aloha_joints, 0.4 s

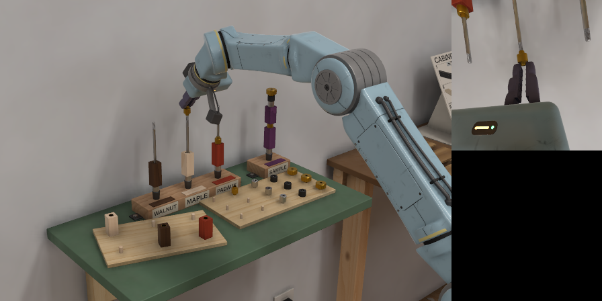R joints 1 43 0 57 -11 46 -14, 816 -10 1122, 66 0 -75, -1 100 -1, 7. Torso joints 494. Base. Camera -317 831 1598, 70 -60 -39, -64 -77 1
[0.015, 0.742, 0.001, 0.988, -0.194, 0.796, -0.239, 0.10, 0.494, 0.000, 0.000, 0.000]

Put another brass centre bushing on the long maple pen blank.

[0.017, 0.768, 0.005, 1.059, -0.169, 0.693, -0.208, 0.07, 0.493, 0.000, 0.000, 0.000]
